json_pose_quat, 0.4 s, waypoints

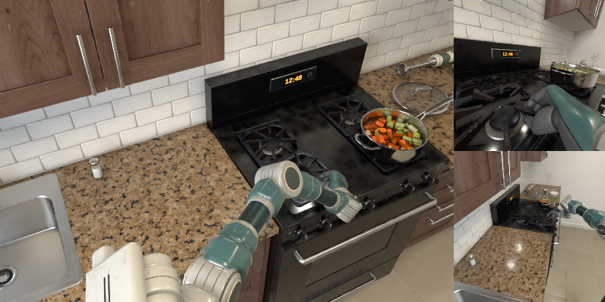R -8 -844 48, 59 -30 -75, -7 -95 32, 0, tips 16 42 123, 25 54 125, 6 42 119, -10 44 56, -22 41 51. Base. Camera -160 188 1166, 33 -64 -70, -89 -45 0
{"arm": {"position": [-0.008, -0.844, 0.048], "rotation": [0.164, 0.935, 0.017, 0.313], "gripper": 0.000, "thumb": [0.016, 0.042, 0.123], "index": [0.025, 0.054, 0.125], "middle": [0.006, 0.042, 0.119], "ring": [-0.010, 0.044, 0.056], "little": [-0.022, 0.041, 0.051]}, "base": [0.000, 0.000, 0.000]}

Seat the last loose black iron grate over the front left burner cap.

{"arm": {"position": [-0.008, -0.844, 0.053], "rotation": [0.172, 0.928, 0.011, 0.329], "thumb": [0.010, 0.078, 0.102], "index": [0.019, 0.033, 0.112], "middle": [0.004, 0.037, 0.115], "ring": [-0.010, 0.043, 0.056]}}
